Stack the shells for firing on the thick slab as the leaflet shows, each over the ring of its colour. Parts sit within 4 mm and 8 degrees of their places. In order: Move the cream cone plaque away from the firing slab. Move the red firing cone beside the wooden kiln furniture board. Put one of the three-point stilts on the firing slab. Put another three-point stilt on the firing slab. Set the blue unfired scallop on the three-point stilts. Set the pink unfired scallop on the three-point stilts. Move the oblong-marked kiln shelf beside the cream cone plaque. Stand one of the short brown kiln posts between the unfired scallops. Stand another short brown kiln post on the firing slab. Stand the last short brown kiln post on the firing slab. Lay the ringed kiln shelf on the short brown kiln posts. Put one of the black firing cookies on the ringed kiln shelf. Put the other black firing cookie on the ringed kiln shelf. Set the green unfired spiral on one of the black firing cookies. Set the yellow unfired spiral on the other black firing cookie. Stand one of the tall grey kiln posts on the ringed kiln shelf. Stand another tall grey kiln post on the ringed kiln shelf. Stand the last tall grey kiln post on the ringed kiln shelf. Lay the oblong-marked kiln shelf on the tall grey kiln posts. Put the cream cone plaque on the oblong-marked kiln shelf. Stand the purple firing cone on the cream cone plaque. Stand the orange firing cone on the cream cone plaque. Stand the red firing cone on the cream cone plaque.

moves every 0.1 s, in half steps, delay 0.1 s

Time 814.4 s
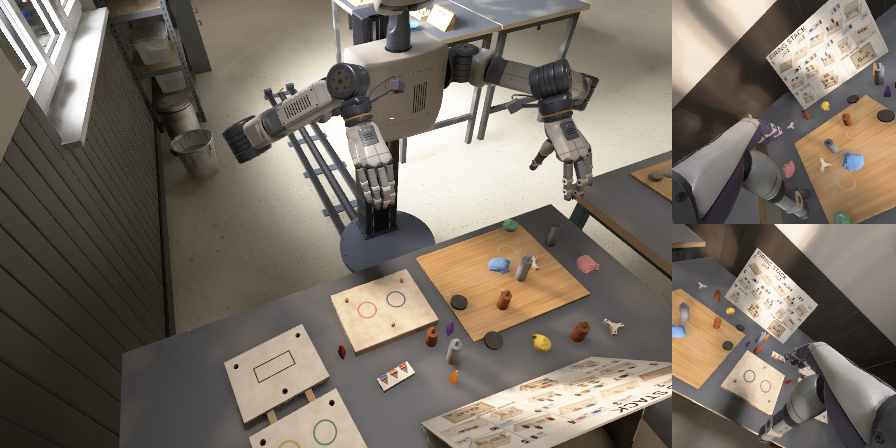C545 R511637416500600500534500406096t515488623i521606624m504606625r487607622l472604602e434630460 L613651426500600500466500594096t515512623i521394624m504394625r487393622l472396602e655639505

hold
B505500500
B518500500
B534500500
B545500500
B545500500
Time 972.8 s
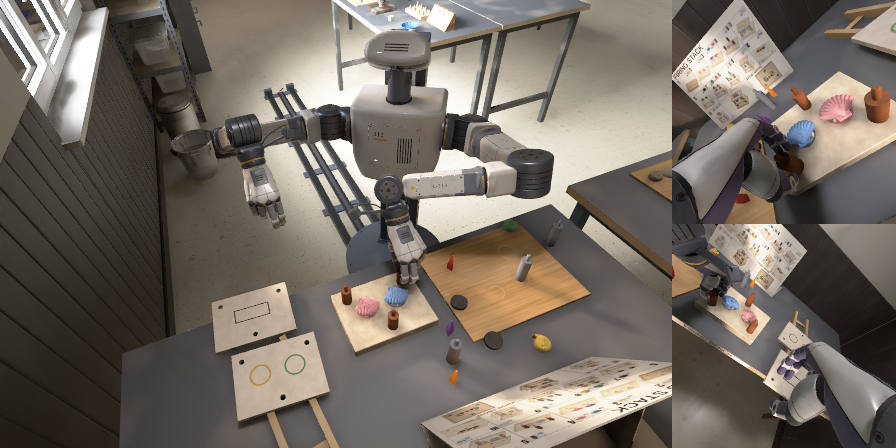C545 R448668429500600500533500406035t515522624i524572625m507572626r490540566l478539560e403663511 L525702405501600499466502594035t515478624i524428625m507428625r490459561l479461557e599647428

hold
Ll500500502
Lr500500502
L500494500r500500502
L500482500r500500502
L500468500
L500456500r500501501
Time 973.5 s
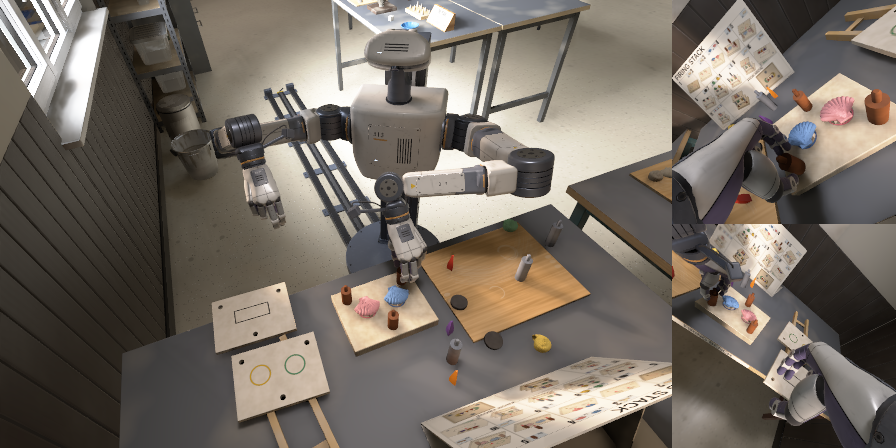C545 R448668429500600500533500406035t515522624i524572625m507572626r490540566l478539560e403663511 L525699404501600499466502594035t515478624i524428625m507428625r490459565l478461559e599646428

L500454500e502472510
L502460499e502466513
L500476500e501472511
L500488500
hold
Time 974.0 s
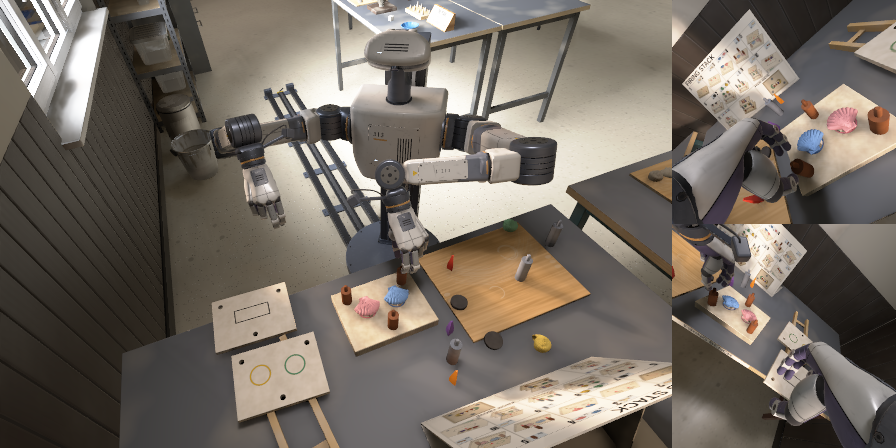C545 R448668429500600500533500406035t515522624i524572625m507572626r490540566l478539560e403663511 L525690405501600499466502594035t515478624i524428625m507428625r490460566l478461559e600640431

hold
Lt500500501
Lt500504502i499495502m499504498
Lt500514502i497484502m499517487
Lt500525501i494474501m499526469
Lt500529498i493473498m500524460
Lt500522497i494481496m501511467
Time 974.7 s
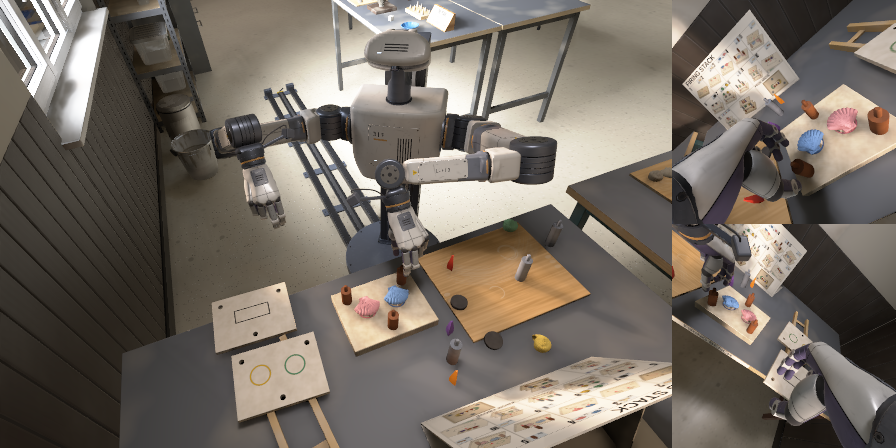C545 R448668429500600500533500406035t515522624i524572625m507572626r490540566l478539560e403663511 L525690404501600499466502594047t515491626i521413627m505445612r490460566l478461559e600639431

Lm501503482
Lm500501492
Lm500500495
Ri500501500
Rt515505501i501511501m500504501r500500501 Lm500499497
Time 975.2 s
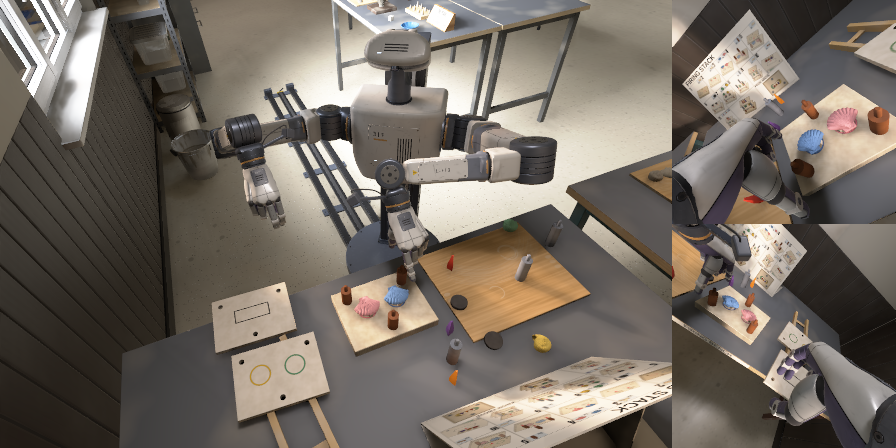C545 R448668429500600500533500406035t515522624i524572625m507572626r490540566l478539560e403663511 L525690404501600499466502594070t515512623i516397625m506457577r490460566l478461559e600639431

Rt540526493i502533497m500526503r500500517l501499504
Rt551546477i502554485m499551498r497527548l497508529
Rt538562461i502558473m498564485r491578547l488543544
Rt503563454m498550479r493599518l479578525
Rr496577489l481573501
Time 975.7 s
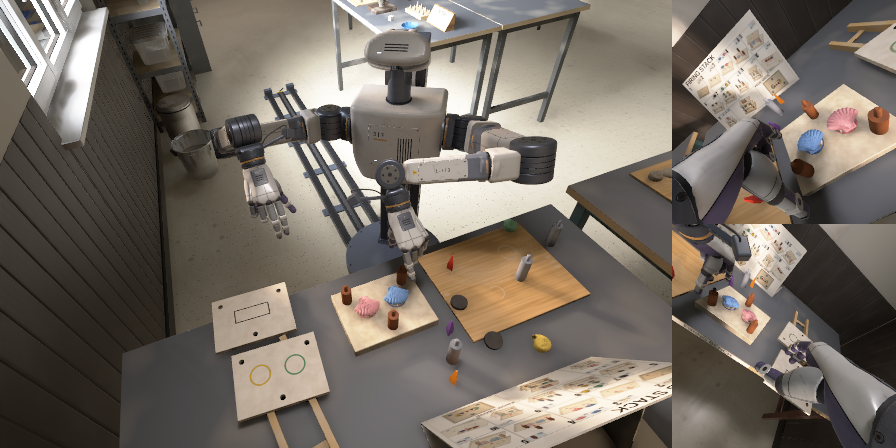C545 R448668429500600500533500406045t568562606i526623614m506620625r487563613l477545588e403663511 L525690404501600499466502594071t515513623i515397625m506456574r490460566l478461559e600639431

Rt489517488i500504496m499514488l493541486
Rt495503499i499492506m499504497r500512489l500514489
Rt502497502i498471514m500484509r501496502l502503497
Rt502497503i497451510m500455514r502470512l504487507
Rt505495504i497453500m501442505r503448509l506464509
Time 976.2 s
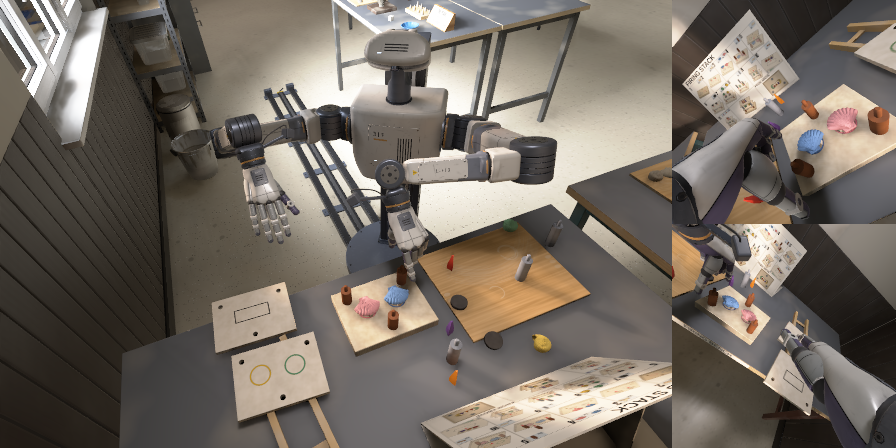C545 R448668429500600500533500406022t559602576i526631607m504646609r483641601l460619589e403663511 L525690404501600499466502594071t515513623i515397625m506456574r490460566l478461559e600639431

Rt505495503i498467492m500454494r503448499l507458501
Rm500477492r502468494l505468496
Ri500495497m500492495l502485495
Rr500495498l501493497
Rr500498498
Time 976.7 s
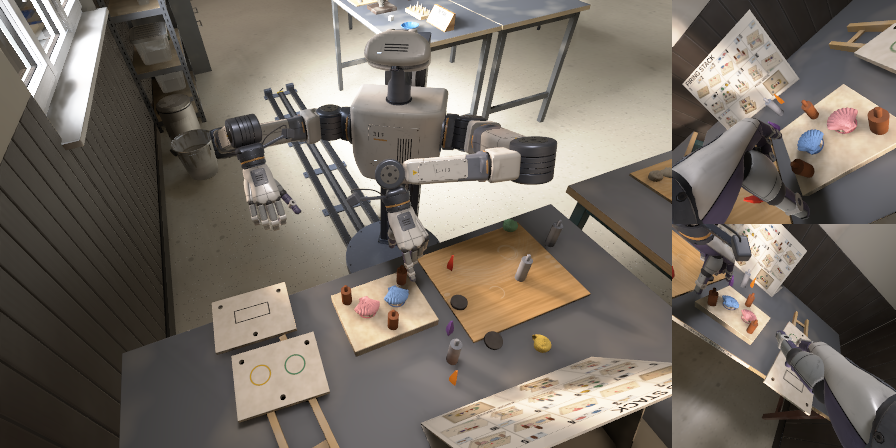C545 R448668429500600500533500406000t564596580i523580605m505585612r487581608l468572594e403663511 L525690404501600499466502594071t515513623i515397625m506456574r490460566l478461559e600639431

hold
Rl500499499 Lt500497501i500501500
R498504490500502500500 L496492495t500483502i500512501
R491512476497506499500 L487480486
R484524452495512498500 L469480468499500507500i500509499
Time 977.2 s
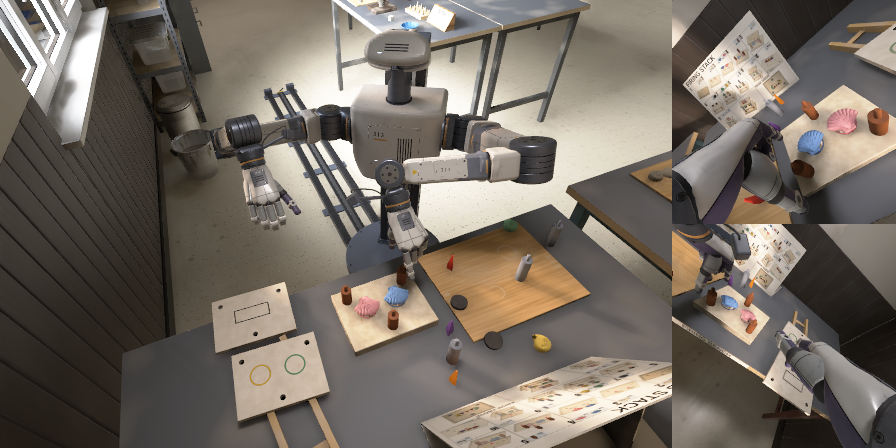C545 R447668428500600499533499405000t565595580i523580605m505584611r487578606l469569591e403663510 L525689404501600499466502594058t515504625i515405626m506456574r490460566l478461559e599639431

R476534432492520497500 L453492447494502516500t500492499i500508499
R474540417488524497500e510512475 L442510430491504524500t500491500i500511500
R472544409488524497500e510514475 L436522422490504527500t500489499i500512500e474530488
R471542410486524498500 L434524421490502527500t500497500i500503500e467530487
R473544411486524498500 L427524422490502527500t500491499i500509499m500500498r500499498l501499499e461530488
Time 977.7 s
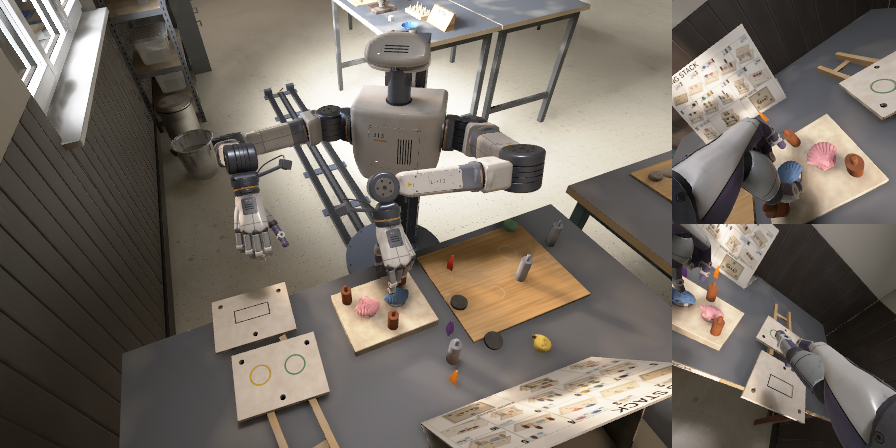C545 R441677409502600491515491402000t565595580i523580605m505584611r487579606l469569591e405666505 L511690389485599494468501595034t515487624i516421625m506456574r490460566l478461559e594643429

R471546412485526501500 L427528420490502527500t500497500i500502500m500500501r500499500l501500500
R473544411485526501500 L426528418490502525500m500500501r500500501
R475544410485526501500 L425528416490502527500t500496500i500505500m500500501r500500501
R476544412486524502500 L423528417490504527500t500500501i499499500
R476544412486524502500 L426534418490504529500t500501500e439546498
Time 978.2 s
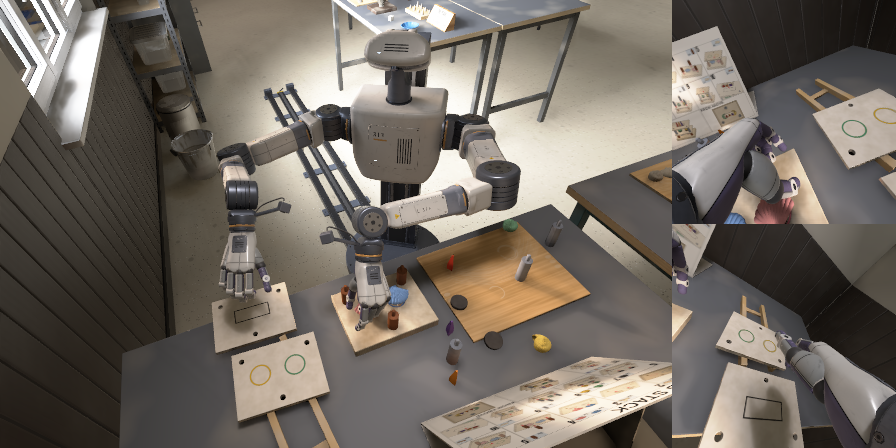C545 R434688386499598480494480402000t565595580i523580605m505584611r487579606l468569591e410671496 L492696368464593488470501595026t515482624i516426625m506456574r490460566l479461559e582652426

R476544412486526502500 L428538423489502527500t500502500
R476544412486526502500 L442540439492502521500i500499500
R479542413486526504500 L462536463
R480540416485528505500e556508445 L482524480
R480540421483530506500e561508442 L492512493
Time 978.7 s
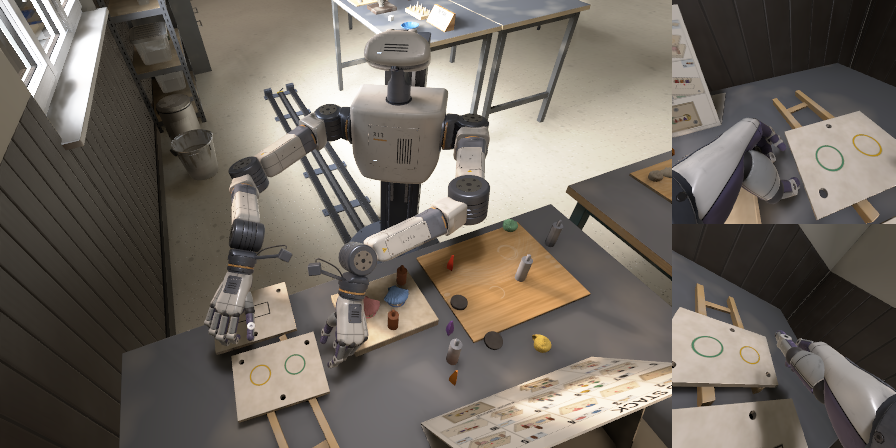C545 R428699364491595470473469409000t565595580i523580605m505584611r487579606l468569591e421676482 L477705353450585485472501596029t515483624i515423625m506456574r490460566l479461559e567664427

R481540427485528505500
R485546432489520505500
R490546445493512503500
R494542463
R496528482
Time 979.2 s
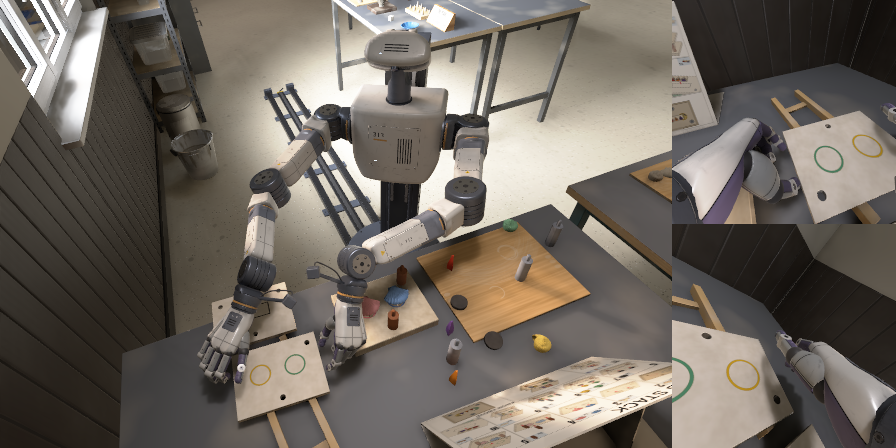C545 R423710347483592464459460418000t565595580i523580605m505584611r487579606l468569591e438679469 L477705353450585484472501596029t515483624i515423625m506456574r490460566l479461559e565665428

R498514492
hold
R500500500
hold
R498504501 L500504500
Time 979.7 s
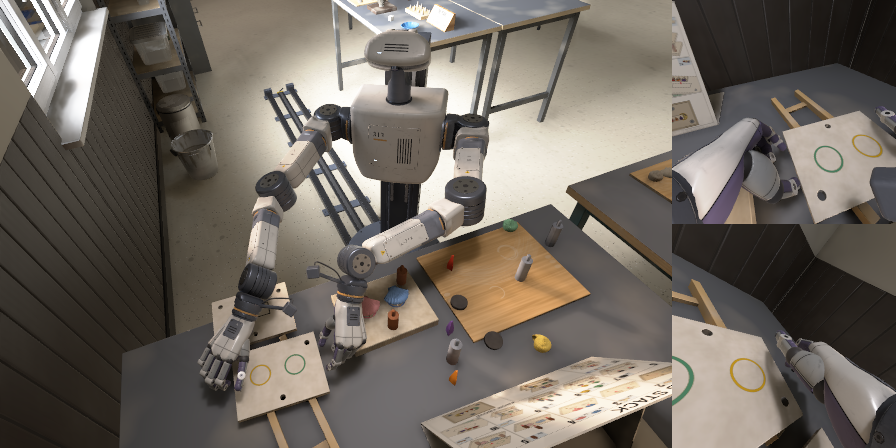C545 R423712346482591464459459418000t565595580i523580605m505584611r487579606l468569591e442680466 L477705353450585484472501596029t515483624i515423625m506456574r490460566l479461559e565665428

R500518500 L500520500498498501500
R500534500 L502536499
R500542500 L500544500
R502538499 L497538499
R510524502 L490524498
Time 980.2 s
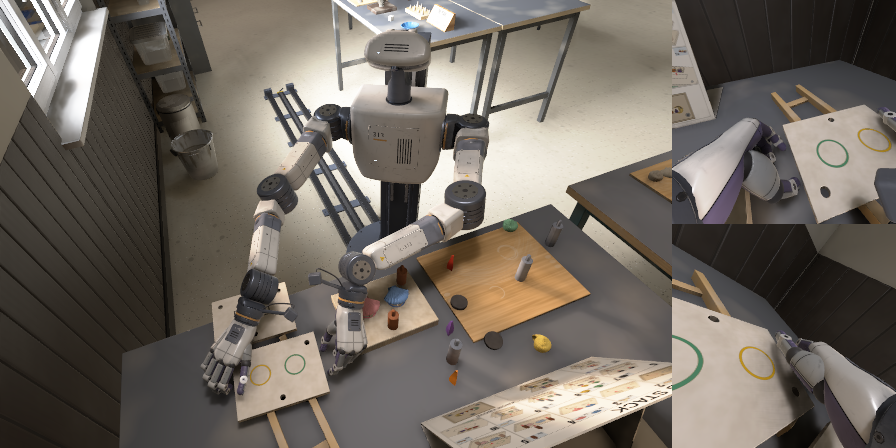C545 R423719346482591464459460418000t565595580i523580605m505584611r487579606l468569591e442682466 L477712353450585483471502596029t515483624i515423625m506456574r490460566l479461559e566668428

R518508505 L484508494
R519500507 L480500494
R516500506 L480500496
R512500503
hold
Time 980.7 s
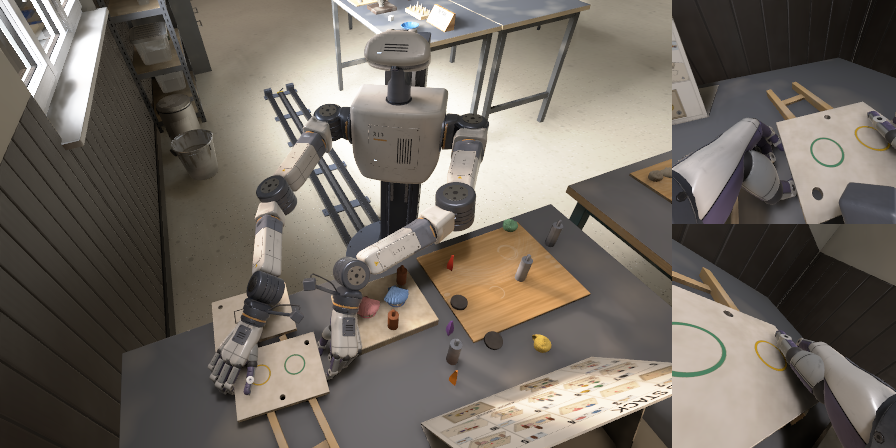C545 R426721347482592464459460418000t565595580i522583605m505584611r487579606l468569591e441685467 L474714351450585483470502596029t512484624i514423625m506456574r490460566l479461559e561670429

Ri501496499 L492500502t504499500
Ri502495499
R510498498499498503500 Lt505499500i501500500
R510492498i502494499 L493494503
R510484498i501494498 L492486502t506499501
R510464498i501493498 L492466502t507499501
R513440498 L493442503i502500501e492468502
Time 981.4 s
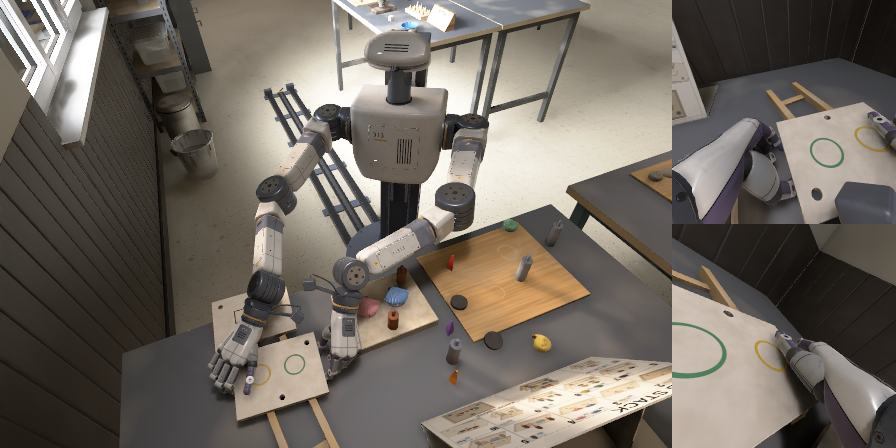C545 R425721347481592465458460418000t565595580i523582606m505584611r487579606l468569591e441684467 L474714351450585483470502596029t512483624i514423625m506456574r490460566l479461559e560670429

R516416501 L496418506t508499501e496456502
R521404501498496501500i502495498 L499406507t509500500e500448504
R531406510 L510408515t509500500i501501500
R547410520e475464512 L525414526t510500500
R566426531i502495497e470474516 L543430539
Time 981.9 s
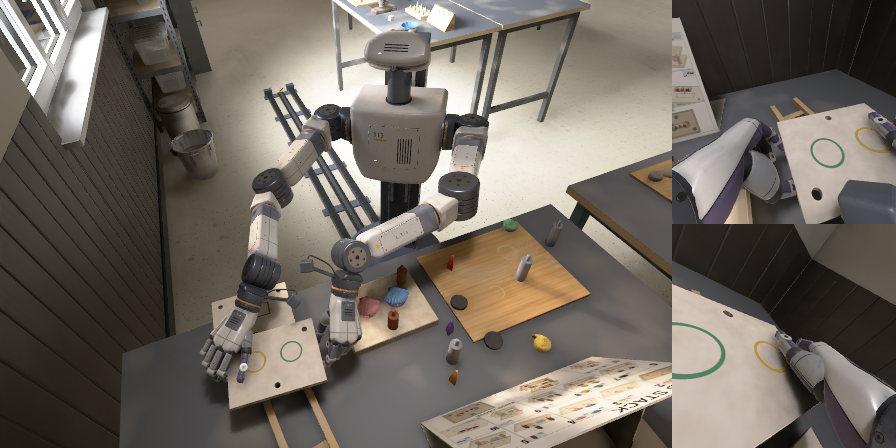C545 R427704348482592465457461418000t565595580i523581605m505584611r487579606l468569591e439677468 L475697352450585483470502596029t513483624i515422626m506456574r490460566l479461559e562660429

R581448539497494504500e469484519 L557452550500498500500
R590472546499492503500 L568474554t509499500i501501499
R594488549498492501500i501495498 L570490555500496500500t509499500
R594496549498492501500 L570496555t510499500
R593498551498492501500 L569498558501498502500
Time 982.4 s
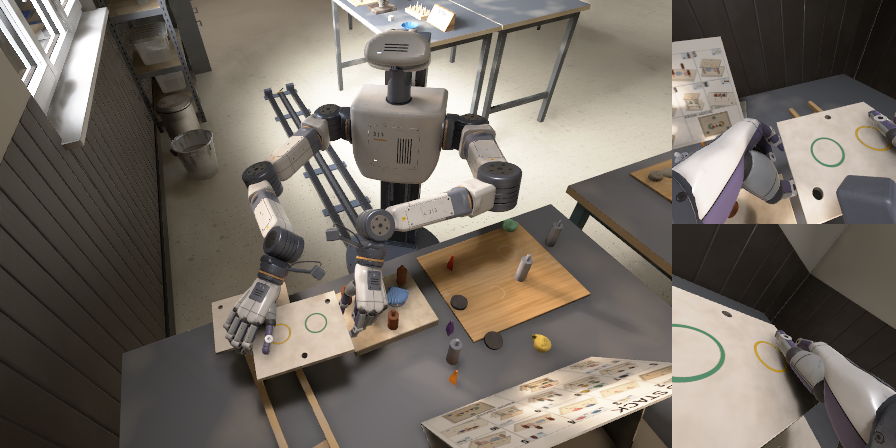C545 R443694357482592465459460418000t565595580i523580604m505584611r487579606l468569591e432674472 L491687363450585482469502595029t514483624i515424625m506456574r490460566l479461559e585653426

R593496551499492503500 L571498557501498502500e583492507
R594496553499492503500 L571500557i501500501e581490512
R596498552499492503500 L573500556500498500500
R594498553498492501500e506498495 L570500555500496500500
R596498552498492501500i501495499 L570500555
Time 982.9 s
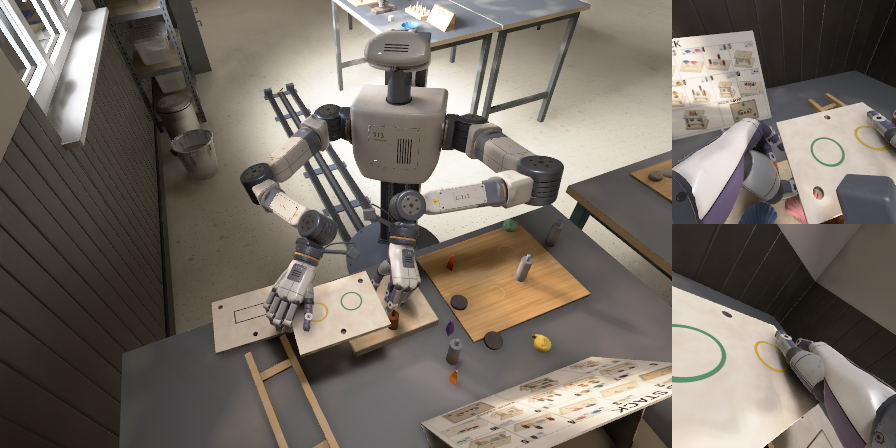C545 R462695369483592464461460417000t565595580i523580604m505584611r487579606l468569591e431677473 L510688376450584481467502594029t515483624i515423625m506456574r490460566l479461559e607652428

R594498553499492503500 L571500557502496499500
R594504553499492503500 L570504555
R591508552499492503500 L570510553500498500500e567504530
R578516543 L555518542
R557522531 L536522529i500501500
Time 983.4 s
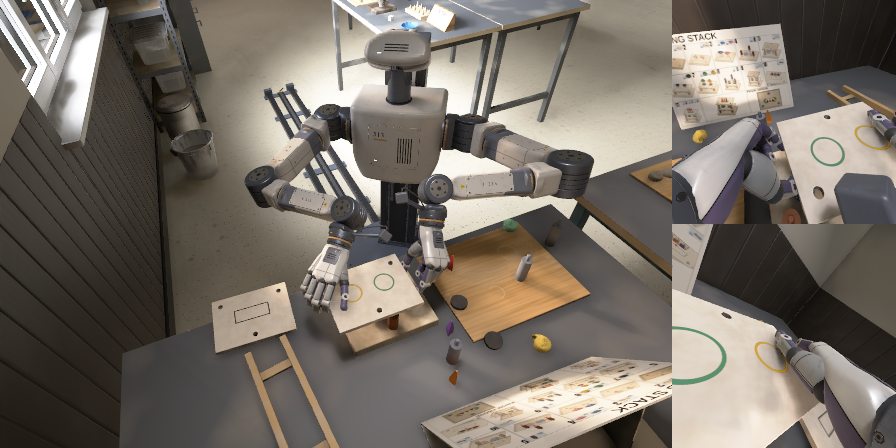C545 R482697381484592464462460416000t565595580i523581605m505584611r487579606l468569591e434678471 L530690390451585480464502593029t515483624i515423626m506456574r490460566l479461559e627653434

R535520517 L514522516
hold
Ri501495498
R513494505 Li501500500
hold
Lt509498501
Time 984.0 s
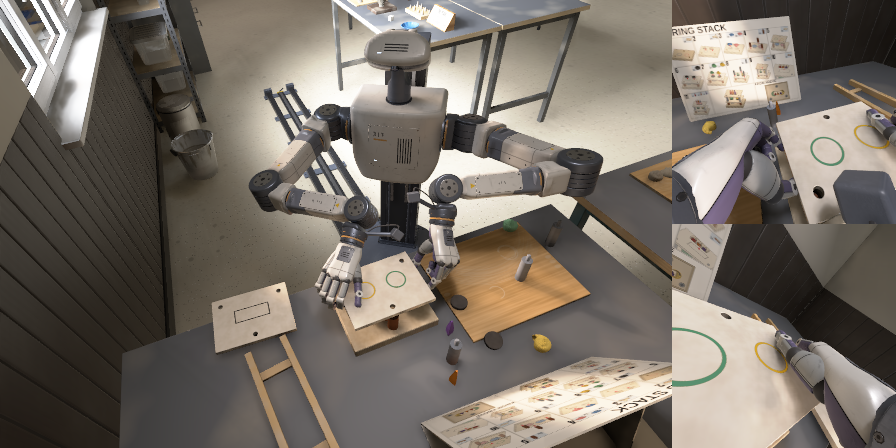C545 R488701385484592464463461416000t565595580i523581605m505584611r487579606l468569591e436681470 L535694394451585480465502593029t515483624i514423625m506456574r490460566l479461559e633656437

R513496505496494502500 L494498501i502500500
R515504504494494501500 L496504500496498500500
R518512505492494502500 L496512502493500499500i502501500
R518520505e502504499 L496518500
R515522504e502504499 L496522500t509498499i501501500
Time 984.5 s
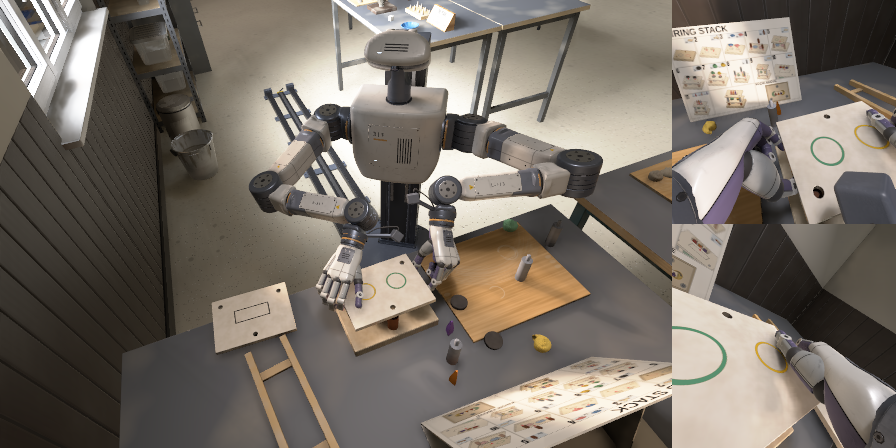C545 R488704385485591461463459417000t565595580i523581605m505584611r487579606l468569591e436682470 L536697394452585478465504593029t515483625i515423625m506456574r490460566l479461559e633656437

R515520504 L494522501
R513518505i502495497 L494518501
L493510499t509499500
R512500503496496502500
Ri502495498
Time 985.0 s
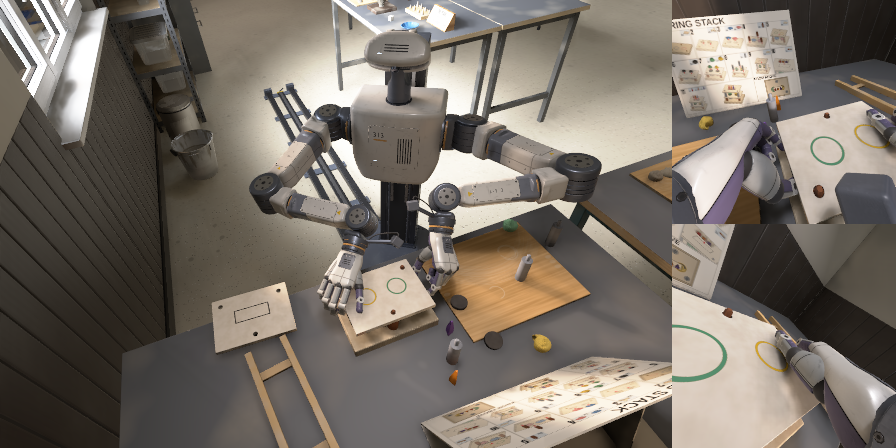C545 R488708385485591461463458417000t565595580i523581604m505584611r487579606l468569591e435684471 L536702394452585478465504593028t516483624i515423625m506456574r490460566l479461559e633659437

Lt508499500
Ri502495499
R510496502 L496498502
R502498499 L504500505
R495498498i501495499 L512502506t507499500
R489500496 L516502506t505499500i500501500
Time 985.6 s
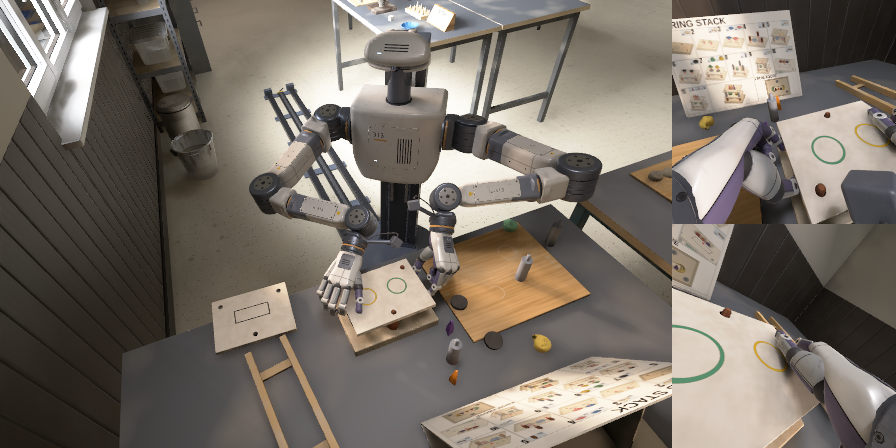C545 R488709384485591460463458417000t565595580i525579604m505584611r487579606l468569591e435685471 L537702394451584478465505594028t519483624i516423625m506456574r490460566l479461559e634660437

R484502494 L513502505500498500500t502499500i499500500
R480504492i500500501 Lt499500500
R486502493i499504501 Lt494501500
R492500497 Lt494501500
Ri499504501 Lt495501500
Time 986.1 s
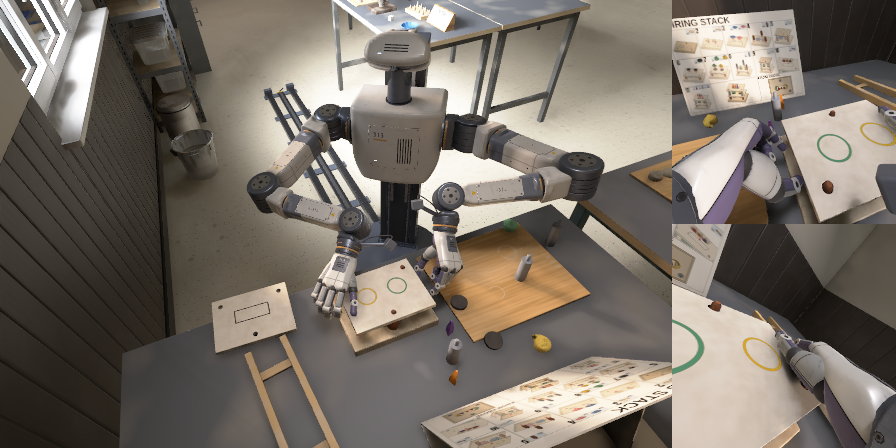C545 R484709383485590460465457417000t565595580i524578604m505584611r487579606l468569591e433685473 L539702395452584477464505593028t519483624i515424625m506456574r490460566l479461559e636660438

R500500500i499502501
hold
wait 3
R500502500
hold
hold
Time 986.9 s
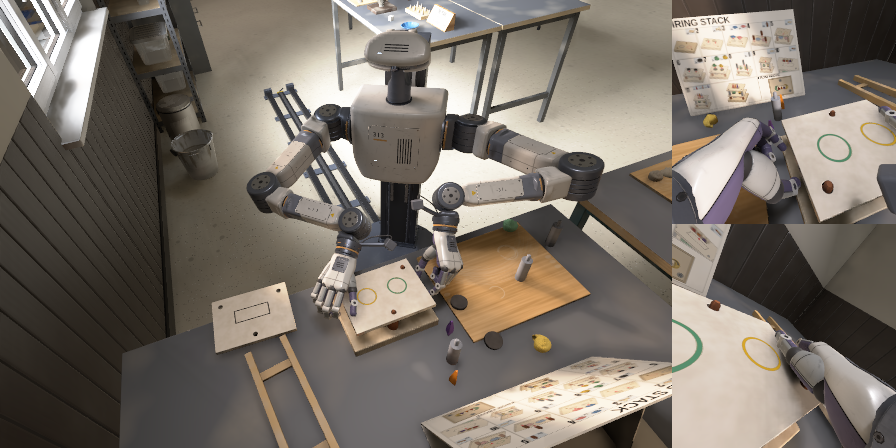C545 R484709383485590460465457417000t565595580i523581605m505584611r487579606l468569591e433685473 L539702395452584477464505593028t516483624i515424625m506456574r490460566l479461559e636660438

hold
R496484506 L500482500e496484502
R489466514502500499500 L500462500
R473446531505500497500 L500436500
R460440546512500497500e459462526 L501426502
R449436560517500494500 L500432500
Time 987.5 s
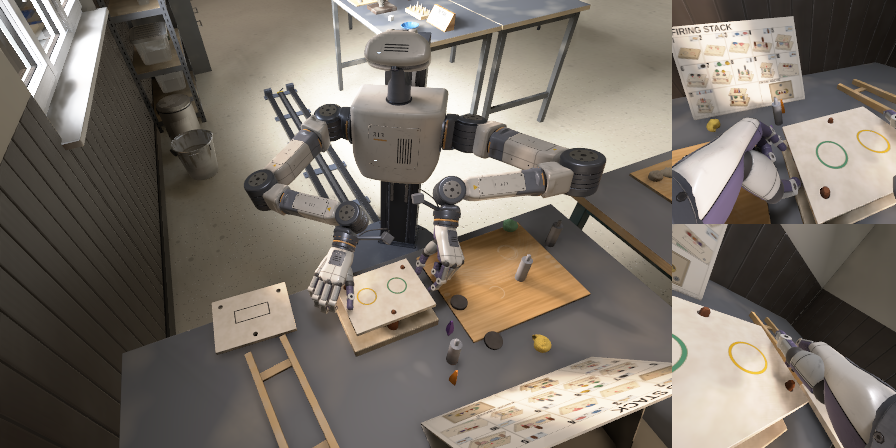C545 R482704386486591461464459416000t565595580i523581605m505584611r487579606l468569591e430682474 L539695395451584477464505593028t516483624i515424625m506456574r490460566l479461559e636657439

R443438567521500492500 L500450500
R439440568523500492500 L500474500
R439440568523500492500
R441440568521500492500 L500500500
R439440568519500493500e459462548 Le500500500
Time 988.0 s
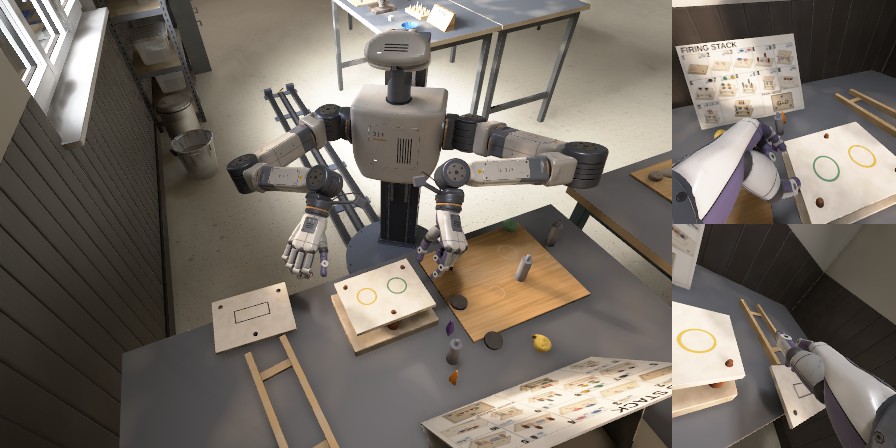C545 R468688403492597477462475411000t565595580i523581605m505584611r487579606l468569591e418673485 L539685395451584477464505593028t516483624i515424625m506456574r490460566l479461559e635652440

R439440568520500495500
R439442568520500495500
R445444566519500493500
R449450560519500493500
R460460546515500495500
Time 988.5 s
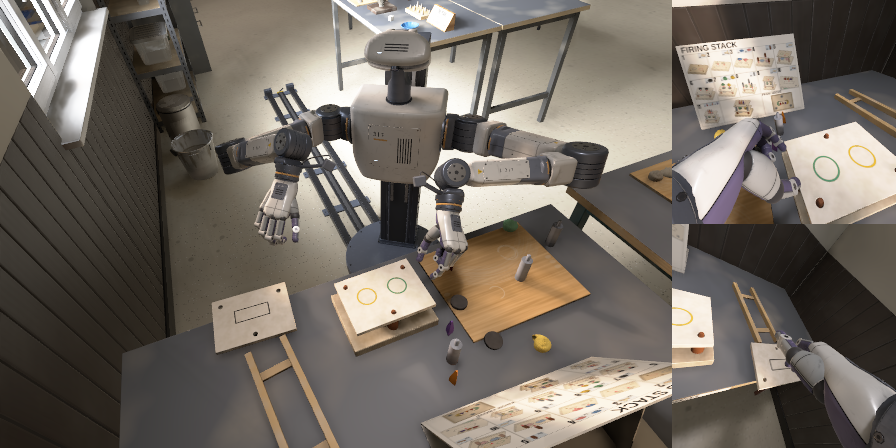C545 R454674421497600493461492408000t565595580i523581605m505584611r487579606l468569591e409665497 L539685395451584477464505593028t516483624i515424625m506456574r490460566l479461559e635652440

R471472532510500498500e490474525
R485486516e492480520
hold
hold
hold
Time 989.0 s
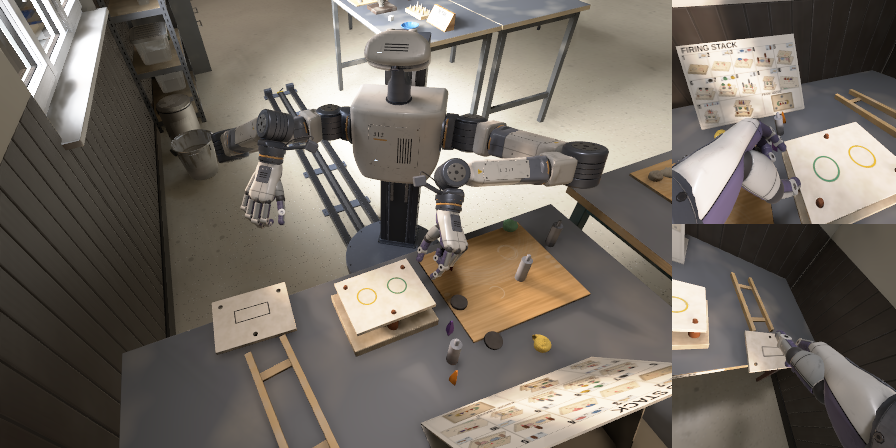C545 R447667429500600500461500408000t565595580i523581605m505584611r487579606l468569591e406661503 L539684395451584477464505593028t516483624i515424625m506456574r490460566l479461559e636652440

hold
R500498500 L500498500
R500490500e500492500 L500490500e498486501
R500480500e500480500 L500480500e501476502
R500470500e500470500 L500470500e500466500
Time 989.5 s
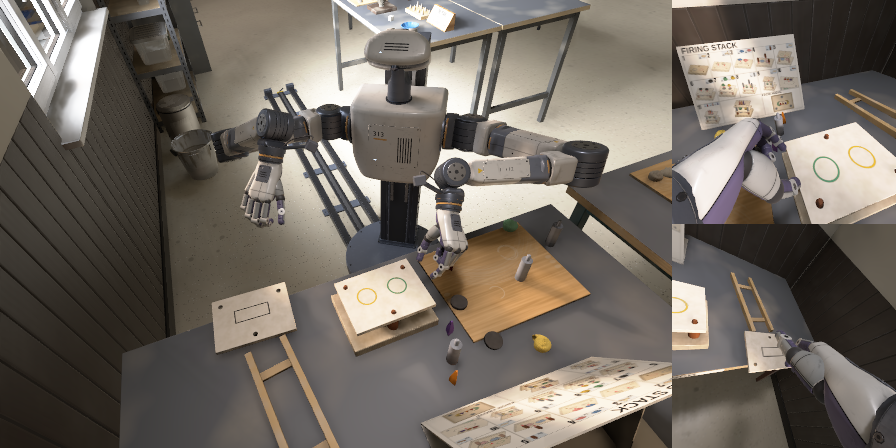C545 R447666429500600500461500408000t565595580i523581605m505584611r487579606l468569591e406661503 L539683395452584477464505593028t516483624i515424625m506456574r490460566l479461559e635652440

R500462500e500460500 L500462500e500460500
R500452500e502454499 L500452500e500454500
R500444500e503450496 L500444500e498452501
R500444500e503450496 L500444500e498452501
R500452500e502454499 L500452500e500456500
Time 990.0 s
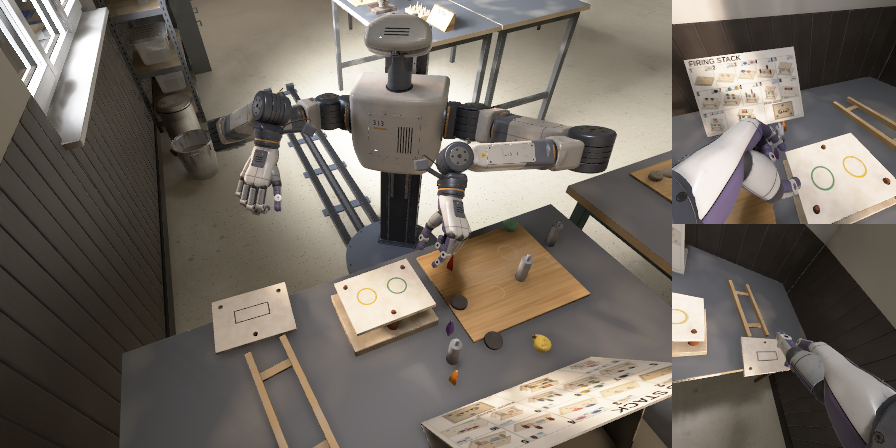C545 R447654429500600500461500408000t565595580i523581605m505584611r487579606l468569591e407650502 L539672395451584477464505593028t516483624i515424625m506456574r490460566l479461559e635641440

R500462500e500460500 L500460500e500458500
R500460500e500458500 L500460500e500458500
R500460500e500458500 L500460500e500458500
R500456500e500456500 L500456500e500458500
R500458500e500458500 L500458500e500458500
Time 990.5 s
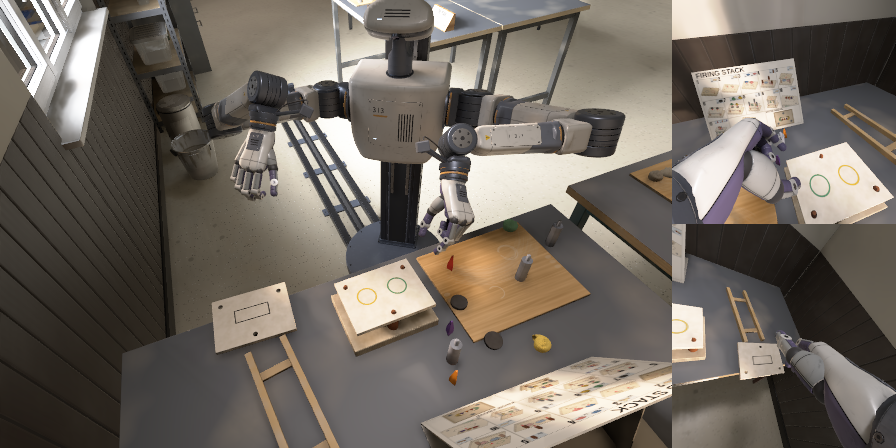C545 R447644429500600500461500408000t565595580i523581605m505584611r487579606l468569591e407639502 L539661395452584477464505593028t516483624i515424625m506456574r490460566l479461559e635630440

R500460500e500458500 L500460500e500458500
R500456500e500456500 L500456500e500456500
R500458500e500456500 L500458500e500458500
R500458500e500458500 L500458500e500458500
R500460500e500460500 L500462500e500460500
